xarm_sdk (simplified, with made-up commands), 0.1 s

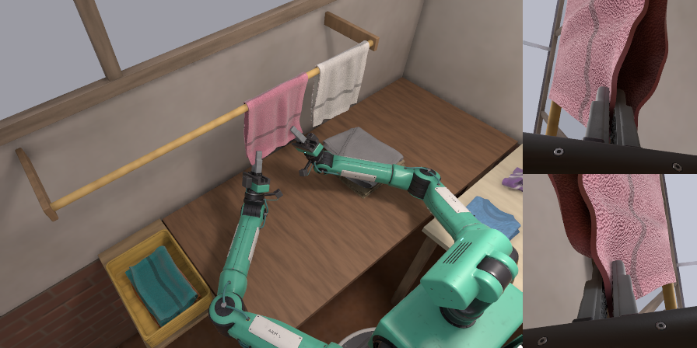R 787 -114 350, 40 44 80, -89 0 45, 7. L 775 47 341, 40 -44 80, 89 -1 -45, 3. Base. Camera 49 529 1258, 54 -36 -76, -60 -80 -4
right.set_servo_cartesian([787.4, -113.5, 350.3, 29.1, 23.2, 102.5])
right.set_gripper_position(50)
left.set_servo_cartesian([775.0, 46.8, 341.4, -29.4, 22.9, -102.7])
left.set_gripper_position(25)
base.move(0.0, 0.0, 0.0)

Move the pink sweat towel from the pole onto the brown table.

right.set_servo_cartesian([787.4, -114.2, 349.2, 29.1, 23.3, 102.5])
right.set_gripper_position(135)
left.set_servo_cartesian([775.1, 46.9, 341.3, -29.4, 22.9, -102.7])
left.set_gripper_position(0)
base.move(0.0, -0.1, 0.0)
